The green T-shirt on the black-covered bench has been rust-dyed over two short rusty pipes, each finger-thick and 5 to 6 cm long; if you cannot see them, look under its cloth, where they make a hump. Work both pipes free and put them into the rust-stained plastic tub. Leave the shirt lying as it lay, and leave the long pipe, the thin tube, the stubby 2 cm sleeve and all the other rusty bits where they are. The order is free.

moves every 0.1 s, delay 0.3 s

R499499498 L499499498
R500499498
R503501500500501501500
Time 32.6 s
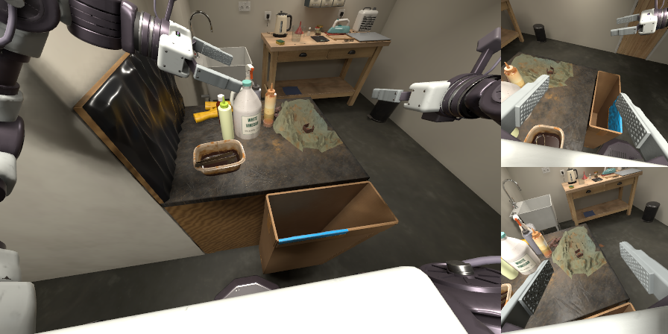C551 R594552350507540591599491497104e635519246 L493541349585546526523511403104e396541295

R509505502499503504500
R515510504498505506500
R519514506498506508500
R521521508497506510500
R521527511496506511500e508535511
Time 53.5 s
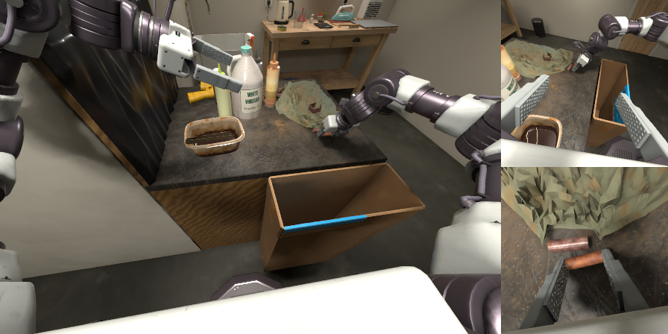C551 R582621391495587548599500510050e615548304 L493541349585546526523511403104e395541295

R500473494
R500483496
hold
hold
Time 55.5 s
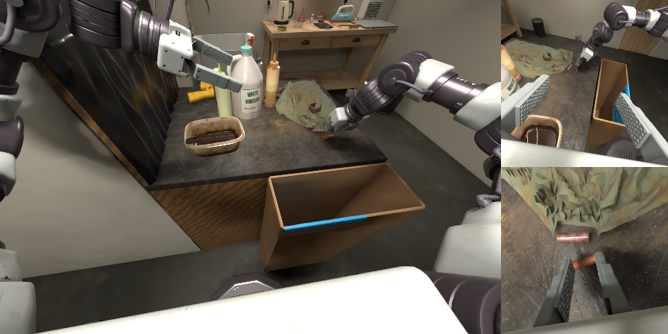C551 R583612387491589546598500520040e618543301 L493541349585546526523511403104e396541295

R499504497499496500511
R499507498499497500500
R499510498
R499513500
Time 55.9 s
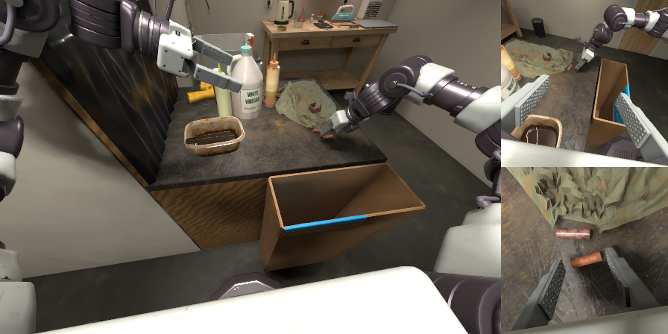C551 R583614386488589544596500527064e618544301 L493541349585546525523511403104e395541295

R499513502501500500486
R499510502
R498504501500500500500
hold
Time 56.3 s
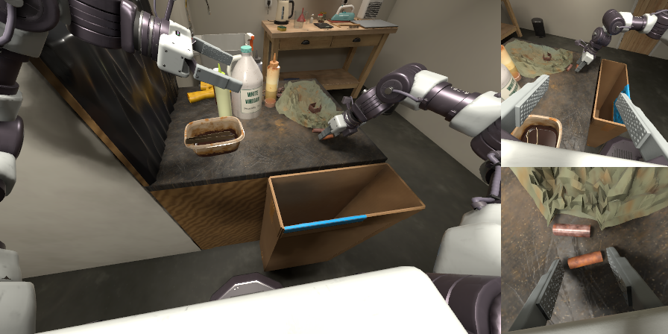C551 R583620386487589544596500528063e618547301 L493541349585546526523511403104e395541295

R499500499
R499500499500500500460
R499499499500500500460
R499499499500500500490
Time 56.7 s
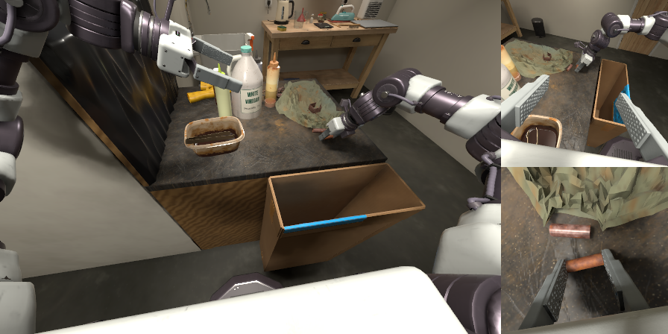C551 R583621387487589544596500528050e618547302 L493541349585546525523511403104e395541295

R499499499500500500490
R499499499500500500490
hold
R499497498
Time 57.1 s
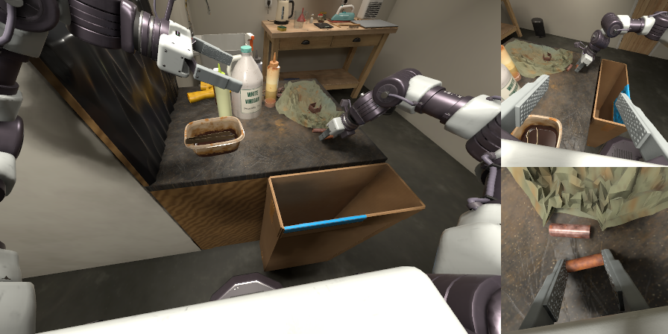C551 R583621387487589543596500528050e618547302 L493541349585546525523511403104e395541295

R500487497
R500476495
R500471494
R501472494
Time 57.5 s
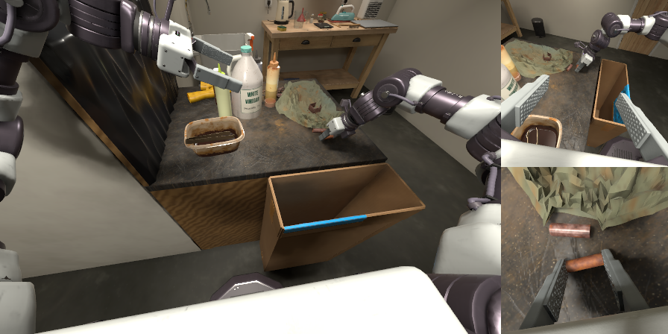C551 R583620386487589543596500528050e618547301 L493541349585546525523511403104e395541295

R500482496
R499493498
hold
hold
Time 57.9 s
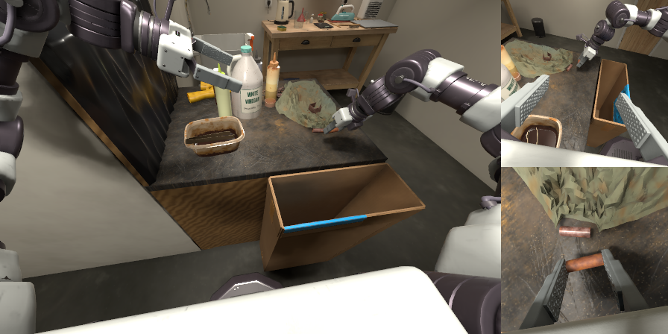C551 R584609385487589544596500528050e619542299 L493541349585546525523511403104e395541295

R479488496500498499500 L499494485
R459477493499496499500 L499488471
R450470490499496499500e478480518 L495484465
R450470490498496499500e475477518 L491483464
R451474490498496499500e472472517 L485483465
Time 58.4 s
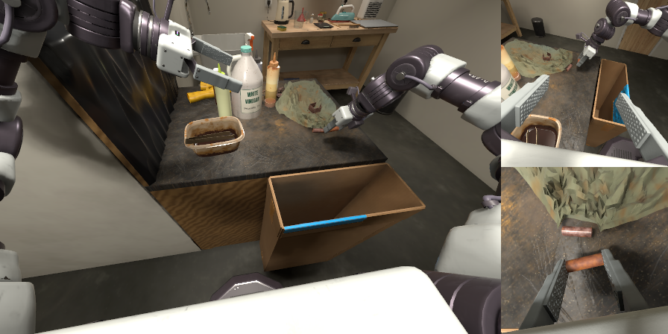C551 R578607384486589543595500530050e616540301 L493539345585546525523511403104e393541293

R450478491498496499500e470469515 L479483466
R447482491499495500500e467469514 L473483467
R447486490499496500500e465475514 L469484469
R446490489498496499500e463482516 L468483470
